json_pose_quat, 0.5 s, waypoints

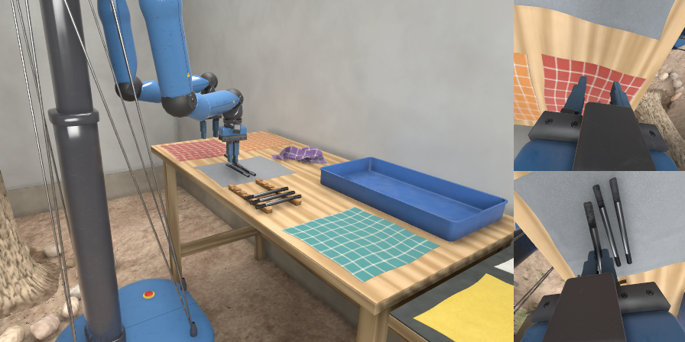R 400 -13 61, 0 -1 -100, 99 -15 0, 11. L 420 221 100, -1 0 -100, -100 0 1, 45. Base. Camera -265 -1200 478, 52 79 -32, 84 -54 1
{"right": {"position": [0.400, -0.013, 0.061], "rotation": [0.000, 0.757, 0.653, -0.003], "gripper": 0.011}, "left": {"position": [0.420, 0.221, 0.100], "rotation": [0.000, 0.708, -0.706, -0.003], "gripper": 0.045}, "base": [0.000, 0.000, 0.000]}

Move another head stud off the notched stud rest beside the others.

{"right": {"position": [0.403, 0.000, 0.047], "rotation": [-0.003, 0.714, 0.700, 0.001], "gripper": 0.000}, "left": {"position": [0.420, 0.221, 0.101]}}
